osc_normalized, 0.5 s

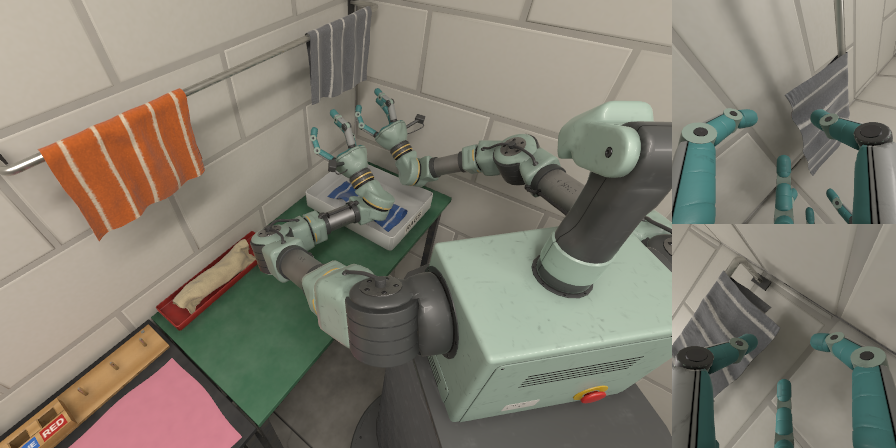R 754 69 1123, 75 36 56, 50 24 -83, 66, tips 0 -41 146, 36 20 147, -35 21 147. L 628 211 1142, 74 37 56, -50 -25 83, 66, tips 0 41 147, 35 -20 146, -35 -21 147. Base. Camera -196 307 1625, 69 -9 -72, -15 -99 -3

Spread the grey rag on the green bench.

[0.059, 0.142, 0.084, 0.000, -0.006, 0.007, 0.07, 0.000, 0.000, 0.000, 0.000, 0.000, 0.000, 0.000, 0.000, 0.000, 0.022, 0.146, 0.077, -0.002, 0.002, 0.052, 0.08, 0.000, 0.000, 0.000, 0.000, 0.000, 0.000, 0.000, 0.000, 0.000, 0.000, 0.000, 0.000]
